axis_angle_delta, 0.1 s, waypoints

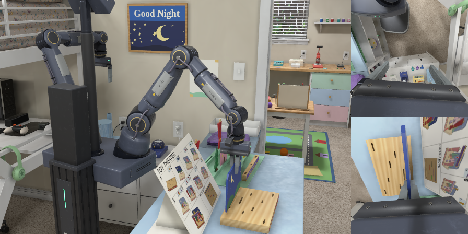R 87 -632 168, 1 0 -100, -17 98 0, 6. L 351 273 411, 0 0 -100, 0 100 0, 110. Base. Camera -1258 -1175 789, 82 50 -27, 52 -86 0

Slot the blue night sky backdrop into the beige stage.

right position: 0.0 0.1 -0.9; rotation: 0.41 -0.51 0.76 0.1; gripper: 0.0
left position: 0.1 0.0 0.0
base: 0.0 0.0 0.0
